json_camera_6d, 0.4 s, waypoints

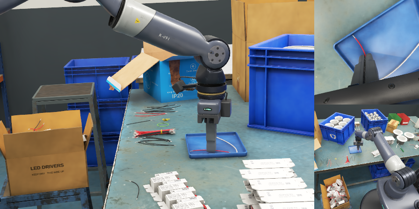R 128 98 1092, 3 96 27, 25 -27 93, 1. Camera 403, -4 -96 -26
{"arm": {"position": [0.128, 0.098, 1.092], "rotation": [-0.968, -0.035, 0.247, 0.247, -0.268, 0.931], "gripper": 0.001}}

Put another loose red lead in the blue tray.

{"arm": {"position": [0.128, 0.097, 1.092], "rotation": [-0.969, -0.035, 0.245, 0.245, -0.268, 0.932], "gripper": 0.014}}
